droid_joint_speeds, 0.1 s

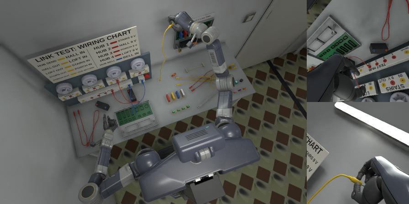R joints 24 98 -33 54 71 -58 -10, 712 -137 649, 60 37 -71, 60 37 71, 0, tips 18 34 106, 19 55 108, 7 45 62, -10 43 56, -22 42 50. L joints 98 99 -121 115 52 -4 -128, 470 390 242, 100 -3 0, 1 26 97, 17, tips 15 -25 124, 15 -70 125, 6 -44 74, -9 -40 66, -22 -39 60. Torso joints 689. Base. Camera 11 177 1474, 35 -9 -93, -32 -95 -3

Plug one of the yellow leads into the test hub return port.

[0.08, -0.16, 0.03, 0.12, 0.01, 0.01, -0.07, 0.99, 0.000, 0.000, 0.000, 0.000, 0.000, 0.000, 0.000, 0.000, 0.000, 0.000, 0.000, 0.000, 0.000, 0.000, 0.000, 0.00, 0.00, 0.00, 0.00, 0.00, 0.00, 0.00, 0.82, 0.000, 0.000, 0.000, 0.000, 0.000, 0.000, 0.000, 0.000, 0.000, 0.000, 0.000, 0.000, 0.000, 0.000, 0.000, 0.000, 0.000, 0.000, 0.00]
